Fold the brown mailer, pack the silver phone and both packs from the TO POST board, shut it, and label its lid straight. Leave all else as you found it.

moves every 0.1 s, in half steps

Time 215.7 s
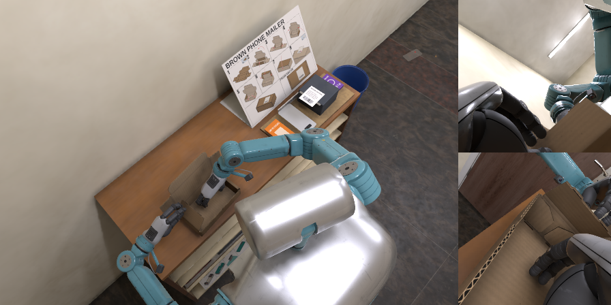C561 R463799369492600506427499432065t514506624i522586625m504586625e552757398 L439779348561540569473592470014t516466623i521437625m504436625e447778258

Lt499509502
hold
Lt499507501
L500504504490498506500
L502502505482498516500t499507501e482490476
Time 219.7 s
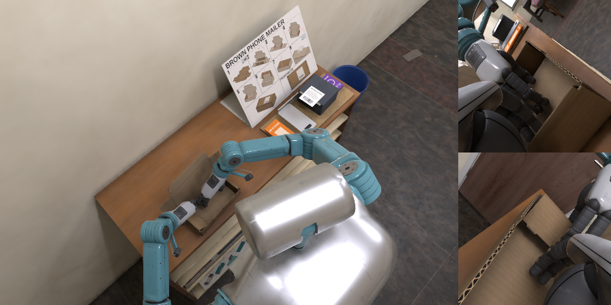C561 R463799369492600506427499432065t514506624i522586625m504586625e552757398 L441792350483596520433504426029t515474624i521430625m504430625e432769257

L495514502490496513500t500495499i500504499m500503499
L496516500497496512500i500504499
L495516497504498511500t500495499i500504500m500503500
L494516495513502515500t500495499i500504500m500502500
L493518492522502519500t500495499i500504499m500502500
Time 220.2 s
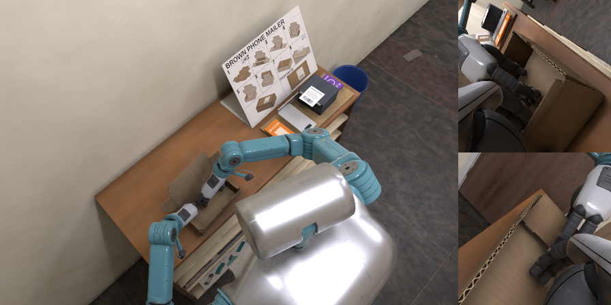C561 R463799369492600506427499432065t514506624i522586625m504586625e552757398 L440795349471593524434499425020t515469623i521433625m504434624e433770255

L493522492526502524500t500495499i500506499m500503500
L494524493527500528500t500494499i500507499
L498524495524500529500t500494499i500508498m500504499
L500522496520500527500t501494499i500509498m500504499
L499518497515500520500t501493498i500509498m500505499
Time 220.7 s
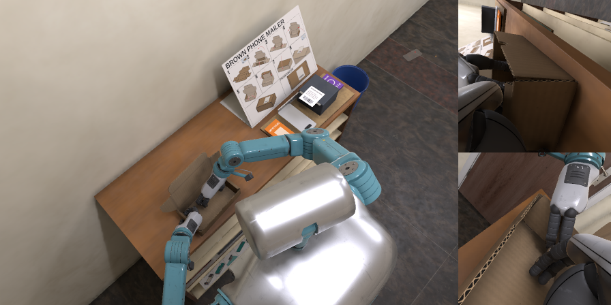C561 R463799369492600506427499432065t514506624i522586625m504586625e552757398 L439798348451576543434501425012t514465622i521437624m504438624e441772242

Lt502492498i500509498
Lt502490497i500509498m500504499
Li500508498
Lt502493498i500505499
L496510500499500502500t502492498i499507498
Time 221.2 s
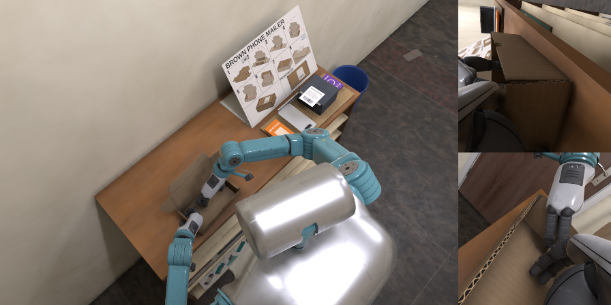C561 R463799369492600506427499432065t514506624i522586625m504586625e552757398 L439798348450574545434501425010t514464623i521439624m504439624e442773240

L496510498502500505500t503486495i499511497m500505498
L496510498506500507500t503485495
Lt504483494i500513495m501507497
L497510501499500502500i500513495m501507497
Lt504482493i500514495m501508497
